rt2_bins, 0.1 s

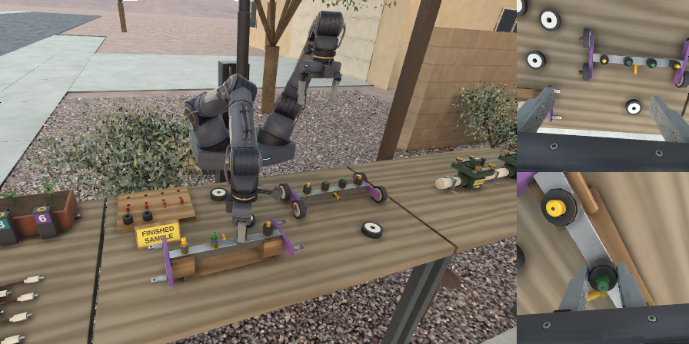R 651 -204 98, 0 0 -100, 92 -39 0, 31. L 430 113 408, 0 0 -100, 0 100 0, 110. Base. Camera 1260 -419 641, -82 34 -47, 35 93 6

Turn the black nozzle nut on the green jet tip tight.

0 128 128 128 128 128 128 149 128 128 128 128 128 128 0 128 128 128
